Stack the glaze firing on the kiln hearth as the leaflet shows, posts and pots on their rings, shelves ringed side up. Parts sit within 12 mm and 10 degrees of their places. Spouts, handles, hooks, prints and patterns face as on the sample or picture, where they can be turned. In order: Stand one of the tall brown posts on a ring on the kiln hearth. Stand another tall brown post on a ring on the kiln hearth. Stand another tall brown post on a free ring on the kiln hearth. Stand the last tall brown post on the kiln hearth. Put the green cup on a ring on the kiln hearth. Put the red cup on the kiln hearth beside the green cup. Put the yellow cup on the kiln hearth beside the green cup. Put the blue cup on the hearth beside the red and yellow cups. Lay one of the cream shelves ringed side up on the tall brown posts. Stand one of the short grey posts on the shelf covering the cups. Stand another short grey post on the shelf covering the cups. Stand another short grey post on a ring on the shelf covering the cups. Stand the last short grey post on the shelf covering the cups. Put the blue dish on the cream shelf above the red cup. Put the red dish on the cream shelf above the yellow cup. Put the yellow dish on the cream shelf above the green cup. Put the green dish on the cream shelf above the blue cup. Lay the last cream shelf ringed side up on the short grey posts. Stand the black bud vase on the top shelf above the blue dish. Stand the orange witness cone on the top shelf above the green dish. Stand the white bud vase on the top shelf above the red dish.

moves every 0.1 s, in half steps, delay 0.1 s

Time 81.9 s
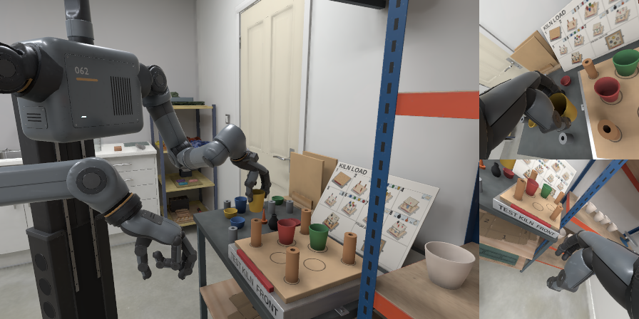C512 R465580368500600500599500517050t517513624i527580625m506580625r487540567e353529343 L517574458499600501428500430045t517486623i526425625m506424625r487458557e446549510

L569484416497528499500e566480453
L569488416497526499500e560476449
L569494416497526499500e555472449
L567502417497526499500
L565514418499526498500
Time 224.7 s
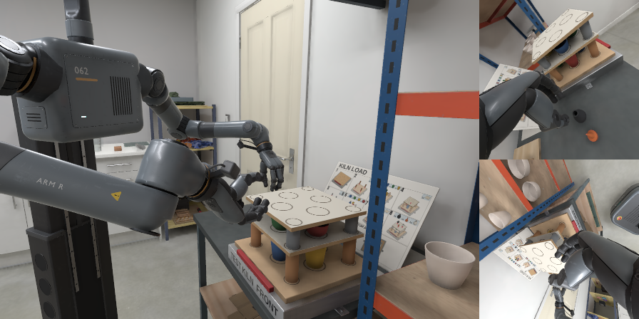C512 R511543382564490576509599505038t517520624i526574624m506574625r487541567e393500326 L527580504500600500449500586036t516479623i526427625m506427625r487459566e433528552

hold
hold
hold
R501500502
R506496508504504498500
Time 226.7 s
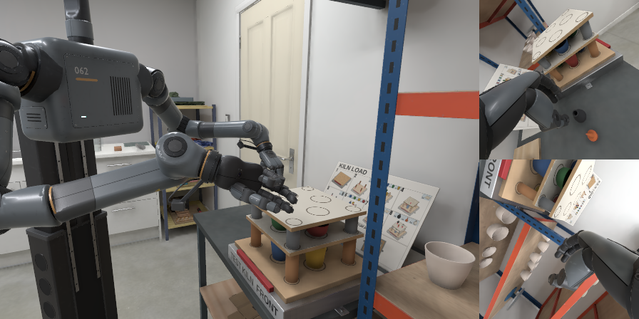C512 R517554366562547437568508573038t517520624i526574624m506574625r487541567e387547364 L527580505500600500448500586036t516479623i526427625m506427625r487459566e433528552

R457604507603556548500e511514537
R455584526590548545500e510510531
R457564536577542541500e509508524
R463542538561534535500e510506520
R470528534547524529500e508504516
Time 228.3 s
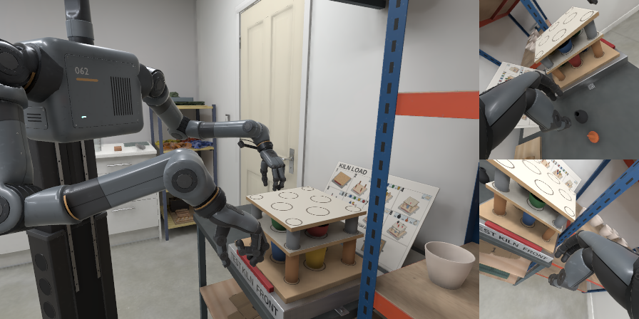C512 R501580380500600500596500526038t517520624i526574624m506574625r487541567e390550374 L529581503500600500442500582053t517488624i527418625m506418625r487459566e433529552

L515556489500472500500i500499500
L512564492499470498500
L506564495499470498500
L501560497500472500500
L497550499500478500500
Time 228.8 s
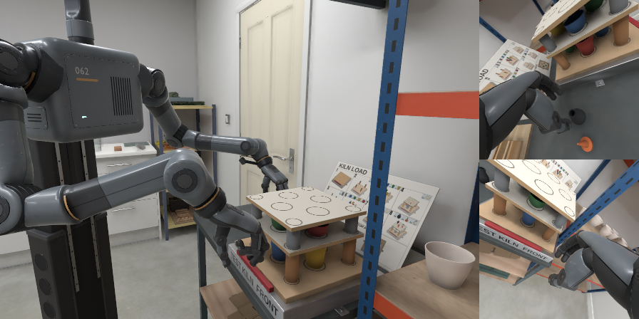C512 R501580379500600500596500526038t517520624i526574624m506574625r487541567e390550374 L531597501499600500422500563055t517489623i527418625m506418625r487459566e430538544

L497538499502484499500
L497522499502492499500
hold
hold
hold
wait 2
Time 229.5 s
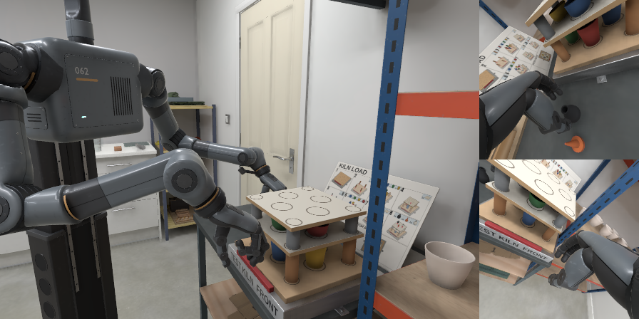C512 R501580379500600500596500526038t517520624i526574624m506574625r487541567e390550374 L531603501500600500418500557055t517489623i527418625m506418625r487459566e428540541

L503500501
hold
hold
hold
L502516499
L504532498
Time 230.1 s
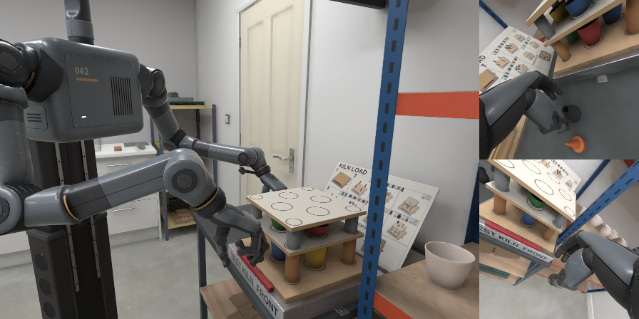C512 R501580379500600500596500526038t517520624i526574624m506574625r487541567e390550374 L532603501500600500418500557055t517489623i527418625m506418625r487459566e429541540

L504540498
L503538501
L501538502
L500536500t500496500i500503500m500503500
L499528498t500494500i500505500m500505500
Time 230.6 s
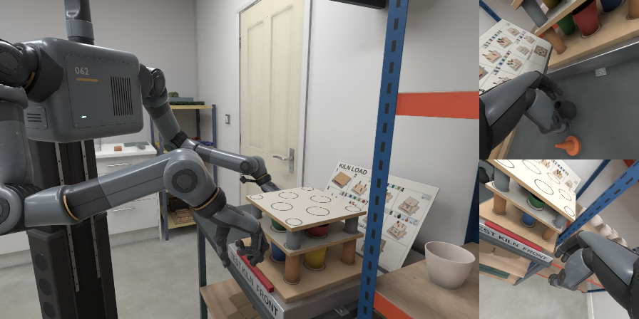C512 R501580379500600500596500526038t517520624i526574624m506574625r487541567e390550374 L532614501500600500418499558055t517489623i527418625m506418625r487459566e431543537

L500518500m500505500
L498508501500498500500t500496500i500505500m500506500
Lt500496500i500505500m500506500
Li500505500m500506500
L500500500t500496500i500505500m500506500
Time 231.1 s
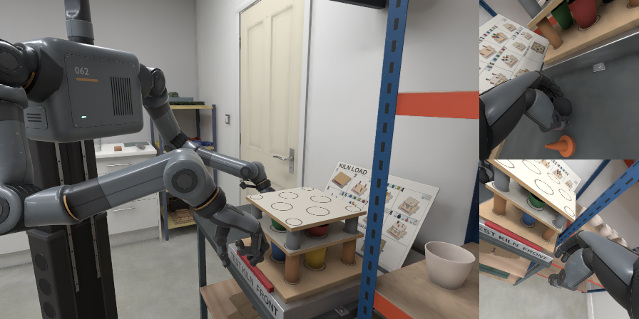C512 R501580379500600500596500526038t517520624i526574624m506574625r487541567e390550374 L532617501500600500418500557040t517482623i526425625m506426625r487459566e431543536

Lt500501500i500501500m500506500
Lt500499500m500501499
Lt501494499i500502499m500502498r500500499
Lt501490499i500503500r500500497
Lt501495500i500502500m500501500
Lt500495500m500502500r500500497
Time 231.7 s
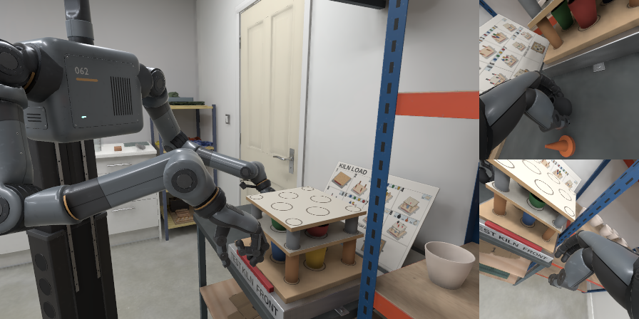C512 R501580379500600500596500526038t517520624i526574624m506574625r487541567e390550374 L532617501500600500418500557036t517481623i526427625m506429624r487459565e431543536

Lt500495499i500504499m500503499r500500497
Lt500494499m500504499
L500498500t501492499i500505499m500505499r500500497
L500480500t501491499
L500458500r500499497
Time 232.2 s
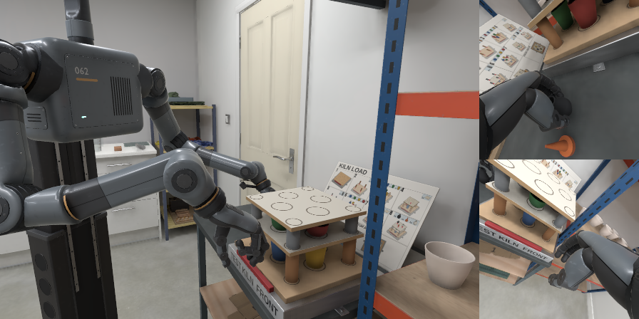C512 R501580379500600500596500526038t517520624i526574624m506574625r487541567e390550374 L532617501500600500418499557036t516481623i526427624m506429625r487459560e431543537

L499434498
L500414496t501491499i500505500m500505499r500499498
L498402492t501490498i500506499r500499498
L499394489t501489498
L502392486
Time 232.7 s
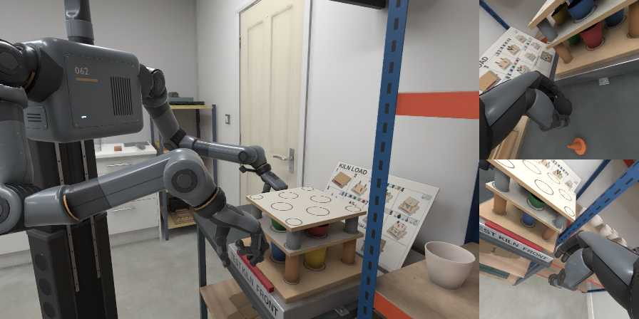C512 R501580379500600500596500526038t517520624i526574624m506574625r487541567e390550374 L532595500500600500418500557036t516481624i526428625m506430625r487458557e429538543

L501394479m500505498
L502398468
L503404456
L503420441498502501500
L504434425e547504478
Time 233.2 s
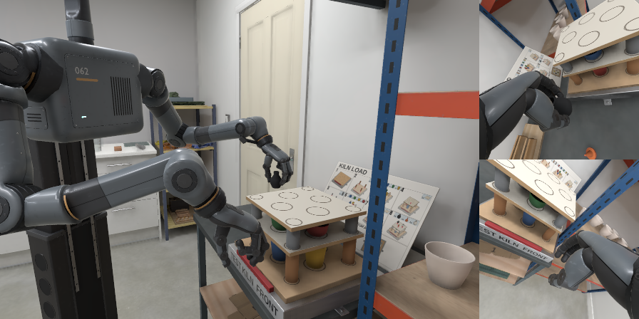C512 R501580380500600500596500526038t517520624i526574624m506574625r487541567e390550374 L533567492500600500418500557035t516481623i526428625m506430625r486457556e436535545

L506450411e554510465
L508464401
L508472396
L508474396
L506480406
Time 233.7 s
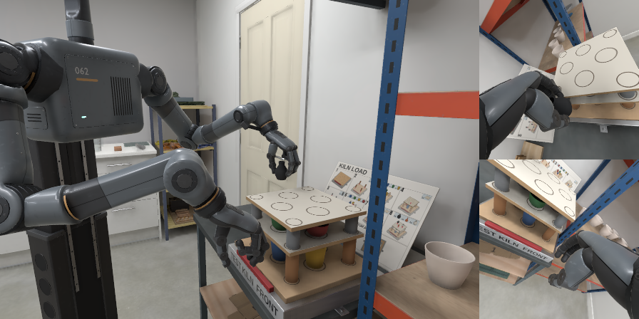C512 R501580379500600500596500526038t517520624i526574624m506574625r487541567e390550374 L534556465500600500418500557035t516481623i526428625m506430625r486457556e452537533

L505488418
L504500434
L503512450
L501524471
L500532487
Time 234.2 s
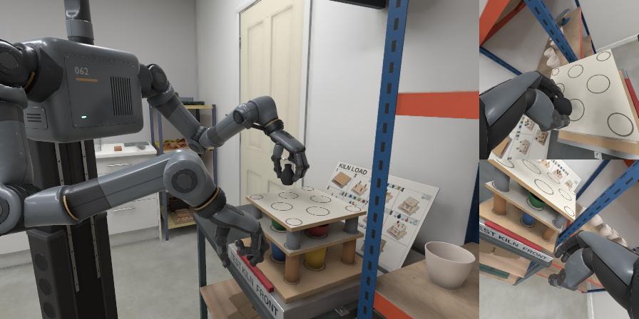C512 R501580379500600500596500526038t517520624i526574624m506574625r487541567e390550374 L535556446500600500418500557035t516481623i526428625m506430625r486457556e459539523

L500522496
hold
hold
L498498501
hold
hold
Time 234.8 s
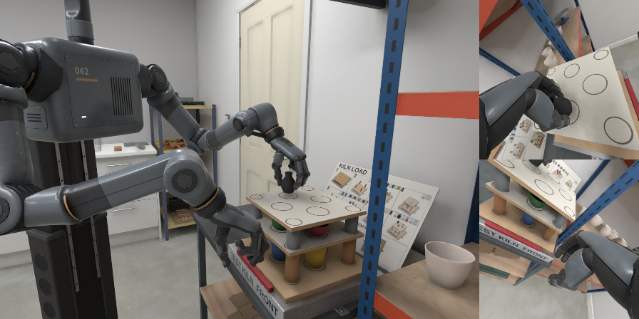C512 R501580379500600500596500526038t517520624i526574624m506574625r487541567e390550374 L535559445500600500418500557035t516481623i526428625m506430625r486457556e458539523

L501506502
L504514503
L501514502
L500510500t501492499i500504499m500504499
L500508500t500497500i500501500m500501500
Lt500501500i500499500m500499500
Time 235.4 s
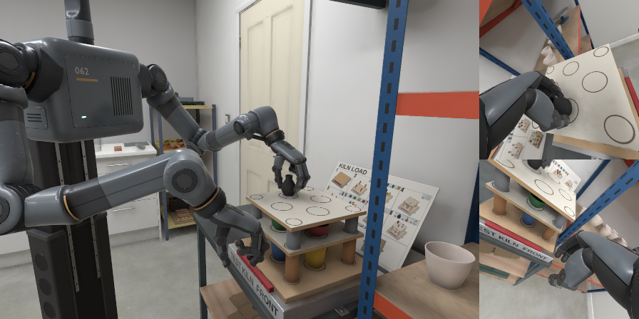C512 R501580379500600500596500526038t517520624i526574624m506574625r487541567e390550374 L536562446500600500418500557036t517481623i526428624m506430625r486457556e457540523

Lt500501500i500499500m500499500
Lt500502500i500498500m500498500
Lt500502500i500498500m500497500
L500502500t500506500i501495500m500492500r500501502
Lt500504500r500501505
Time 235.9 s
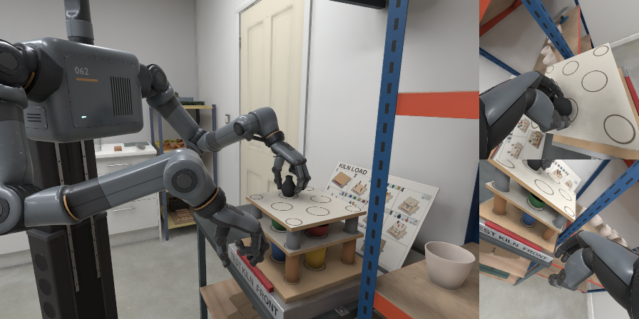C512 R501580379500600500596500526038t517520624i526574624m506574625r487541567e390550374 L536563446500600500418500557043t516485624i526424625m506425625r486458557e457540523

Lt500502500i500496500r500501505
Lr500501505
L502488504r500501505
L507470510500498500500r500501505
L512464525500496500500
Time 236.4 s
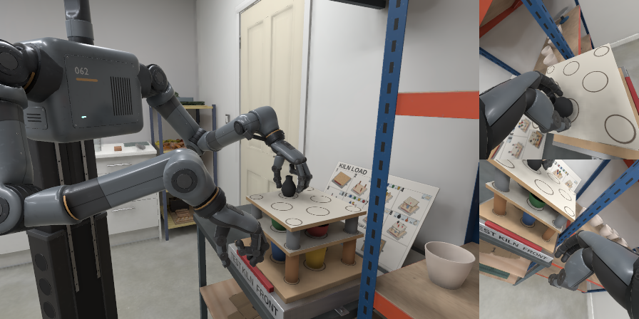C512 R501580379500600500596500526038t517520624i526574624m506574625r487541567e390550374 L537560447500600500418500557050t516487624i527420625m506420625r487460565e458539523

L516472543500494500500
L513488565500492500500t501495500i500505500m500505500
L504506582501490502500
L493522592500490500500t500495500i500505500m500506500
L481532595500488500500t500496500i500505500m500505500
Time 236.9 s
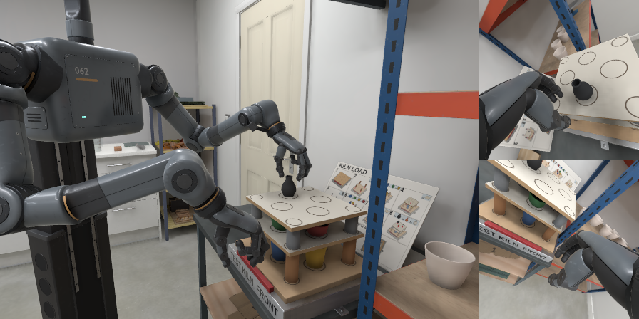C512 R501580379500600500596500526038t517520624i526574624m506574625r487541567e390550374 L539559465500600500413500550041t517482624i526425625m506425625r487460567e452538532

L472536595502488499500t500496500
L468538595502488499500t500501500i500501500m500501500
L467542593500488500500t500496499i500502499m500503499r500500499
L468544591500488500500t500498500i500501500m500501500r500500501
L467548589501488502500t500497500m500502500r500499500
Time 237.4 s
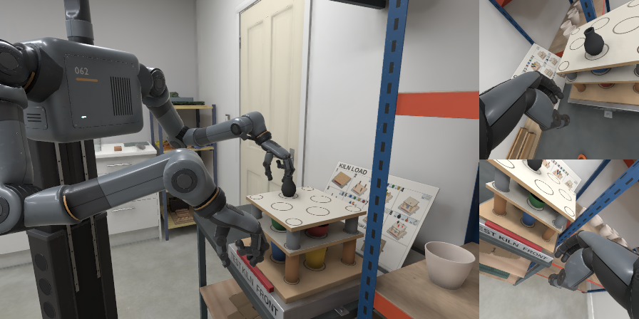C512 R501580379500600500596500526038t517520624i526574624m506574625r487541567e390550374 L531570492500600500408500539032t517478623i526429624m506430624r487460566e431537544

L469554588501488502500t500495499i500503500m500503499r500500498
L474562579502488499500t500500501i500500501m500499500r500501500
L476572567502488499500t500501500i500499500r500500501
L482580551500490500500r500500501
L489584532500490500500
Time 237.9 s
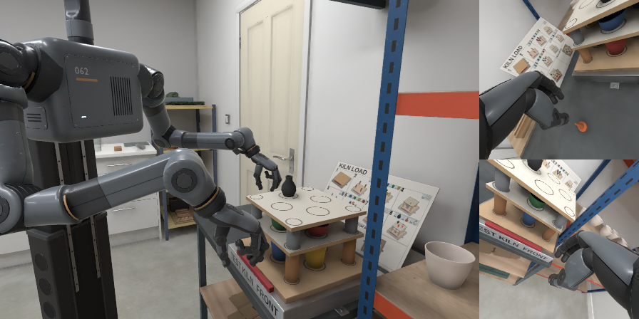C512 R500580380500600500596500526038t517520624i526574624m506574625r487541567e390550374 L524588512500600500404500529032t517477624i526429625m506429625r487460567e416537546

L493576519500492500500
L497562508500496500500
L498540501
L498516501
L500502500
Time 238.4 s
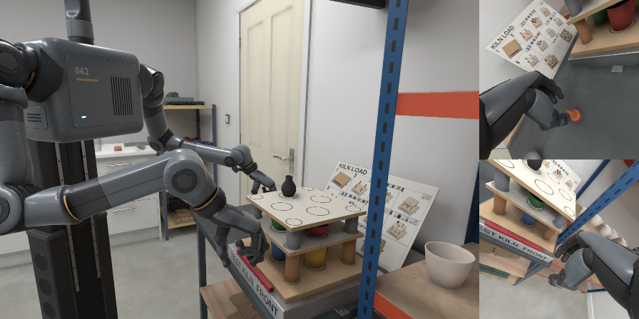C512 R501580379500600500596500526038t517520624i526574624m506574625r487541567e390550374 L523602514500600500403500526032t517478623i526429625m506429625r487460567e414540542

hold
hold
L500516500
L502534499
L501540497
L499540498
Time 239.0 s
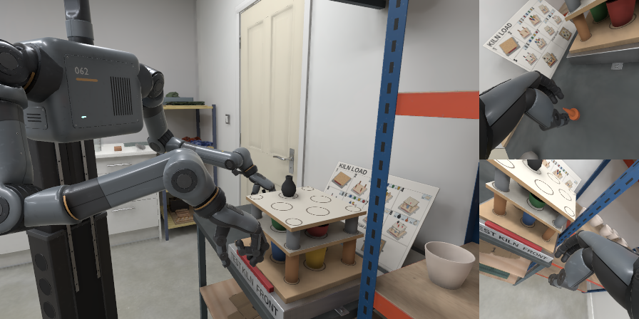C512 R501580379500600500596500526038t517520624i526574624m506574625r487541567e390550374 L523607514500600500403500526032t517478623i526429625m506429625r487460567e415542540

L498540501
L500538500t500497500i500502500m500503500
L500528500t500495500i500505500m500505500
L500516500m500505500
L500508500t500496500i500505500m500505500
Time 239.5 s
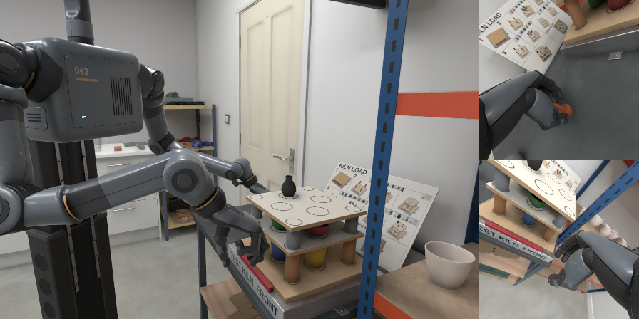C512 R501580379500600500596500526038t517520624i526574624m506574625r487541567e390550374 L523616514500600500403500526026t517475623i525432625m506432625r487460567e416544537

Lt500497500i500505500m500505500
Lt500497500i500505500m500505500
Lt500497500i500505500m500505500
Lt500496500i500505500m500505500
Lt500496500i500505500m500505500
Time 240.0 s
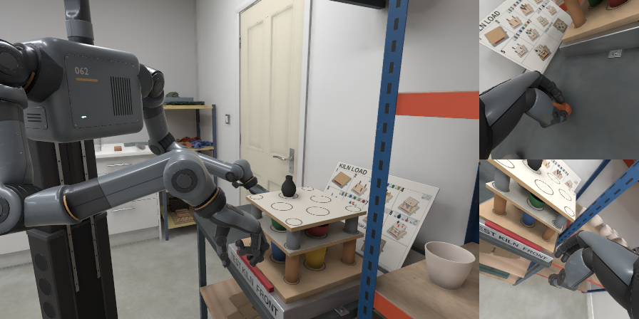C512 R501580379500600500596500526038t517520624i526574624m506574625r487541567e390550374 L523617514500600500403500526014t517470623i525439625m506440625r487460567e416544537

Lt500496500i500505500m500505500
Lt500496500i500505500m500505500
Lt500501500i499506500m500506500
Lt500497499i500502499m500502499
Lt501492498i500502499m500502498r500500498
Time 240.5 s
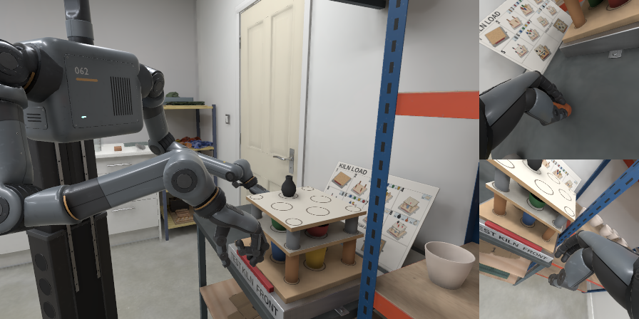C512 R500580379500600500596500526038t517520624i526574624m506574625r487541567e390550374 L523617514500600500403500526007t517469624i524445625m506446626r487460567e416544537

Lt501486496i500502498m500502497r500500497
Li500503498
Li500506498m500505498r500500497
L500488500t501490497m500506498r500500497
L500470496
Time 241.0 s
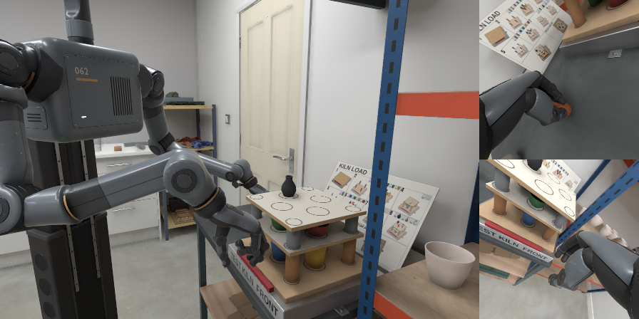C512 R501580379500600500596500526038t517520624i526574624m506574625r487541567e390550374 L523617514500600500403500526005t517466623i524444625m506444625r487460563e416543538

L499446489r500500497
L497424484
L495410476
L493404466r500499498
L489402459
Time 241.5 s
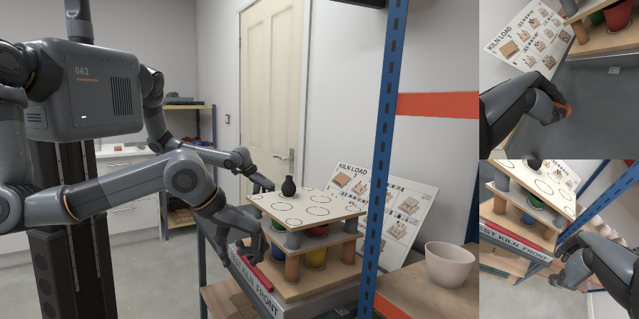C512 R501580380500600500596500526038t517520624i526574624m506574625r487541567e390550374 L522598510500600500403500526005t517466623i524444625m506445625r487460559e413541541

L486404451
L479412441r500499498
L472420432
L468430424
L467440416
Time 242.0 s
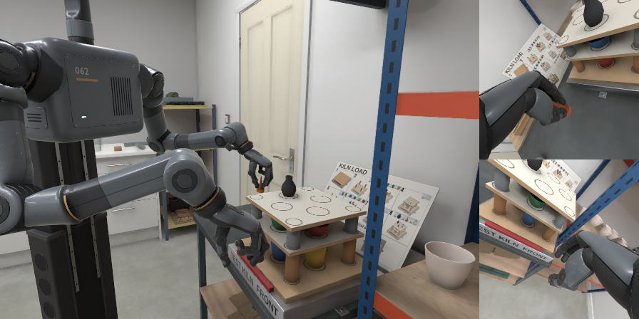C512 R501580380500600500596500526038t517520624i526574624m506574625r487541567e390550374 L516573494500600500403500525005t517466623i524444625m506445625r487458556e414542540

L469448408
L474456404
L482462402
L491466398
L505470395
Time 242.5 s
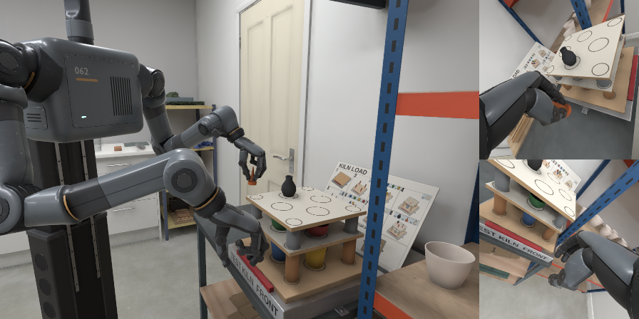C512 R501580379500600500596500526038t517520624i526574624m506574625r487541567e390550374 L509560468501600500403501525005t517466623i524444625m506445625r487458556e426547530

L520474397
L532476400
L542478402
L548484406
L550490414
